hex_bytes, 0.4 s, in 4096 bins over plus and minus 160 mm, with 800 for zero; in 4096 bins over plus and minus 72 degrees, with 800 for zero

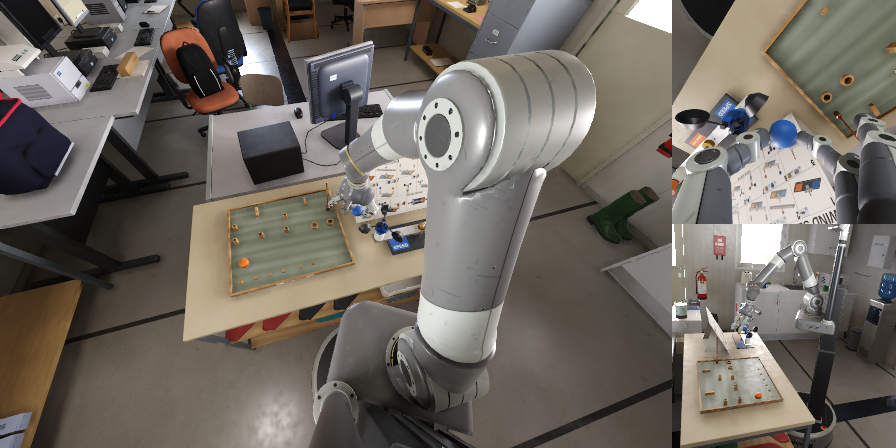R 79 674 494, 8 98 15, -85 -1 53, 34, tips 0 -31 176, 30 99 175, 0 26 178, -30 99 175. Base. Camera 925, 0 85 53, 100 0 0

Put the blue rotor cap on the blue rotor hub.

5E84888667EA7FC789DFB800800800800800800800800800800800800800800800
